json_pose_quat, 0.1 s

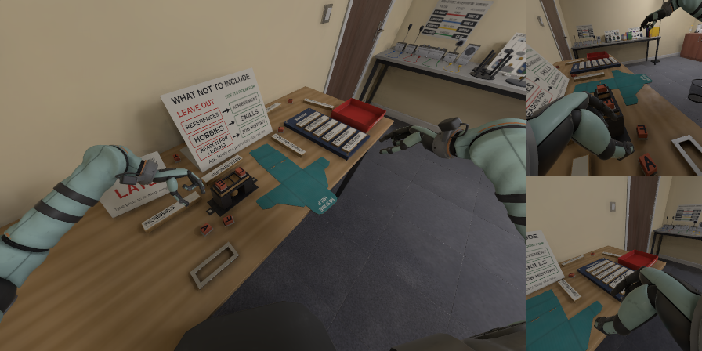R 468 -432 1038, 40 59 -71, 82 -57 -1, 27, tips 13 12 104, 13 66 106, 5 37 62. L 468 109 921, -49 -39 -78, -63 78 0, 27, tips 13 -12 104, 13 -66 106, 6 -37 62. Base. Camera 153 -17 1343, 64 -15 -75, -19 -98 3
{"right": {"position": [0.468, -0.432, 1.038], "rotation": [0.181, -0.818, -0.429, -0.337], "gripper": 0.027, "thumb": [0.013, 0.012, 0.104], "index": [0.013, 0.066, 0.106], "middle": [0.005, 0.037, 0.062]}, "left": {"position": [0.468, 0.109, 0.921], "rotation": [0.314, 0.316, -0.888, 0.110], "gripper": 0.027, "thumb": [0.013, -0.012, 0.104], "index": [0.013, -0.066, 0.106], "middle": [0.006, -0.037, 0.062]}, "base": [0.000, 0.000, 0.000]}

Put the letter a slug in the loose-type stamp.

{"right": {"rotation": [0.180, -0.818, -0.429, -0.337], "index": [0.013, 0.067, 0.105]}, "left": {"position": [0.451, 0.121, 0.881], "rotation": [0.318, 0.320, -0.886, 0.110], "index": [0.013, -0.066, 0.105]}}
